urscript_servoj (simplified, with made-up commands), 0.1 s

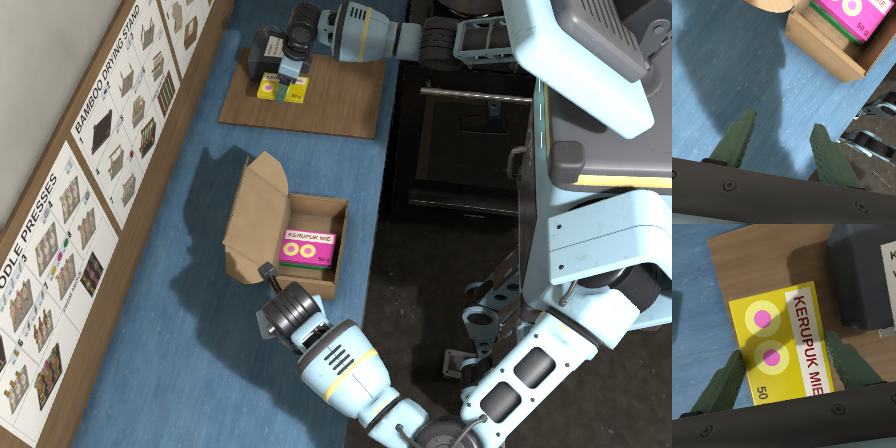R joints 55 26 -21 52 32 -78 0, 617 -418 886, 30 -2 -95, -3 -100 1, 79. L joints 54 47 -53 98 74 -78 -26, 473 236 937, 13 -34 -93, -91 -42 3, 56. Torso joints 520. Base. Camera 300 745 2048, 9 -55 -83, -99 -14 -1
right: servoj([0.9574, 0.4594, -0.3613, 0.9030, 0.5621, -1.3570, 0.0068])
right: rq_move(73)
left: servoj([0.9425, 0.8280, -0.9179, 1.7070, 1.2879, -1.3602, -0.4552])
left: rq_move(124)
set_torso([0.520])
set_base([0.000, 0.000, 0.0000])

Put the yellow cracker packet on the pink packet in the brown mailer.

right: servoj([0.8979, 0.5062, -0.3814, 1.1959, 0.5913, -1.5304, 0.1473])
right: rq_move(82)
set_base([0.000, 0.000, 0.0001])
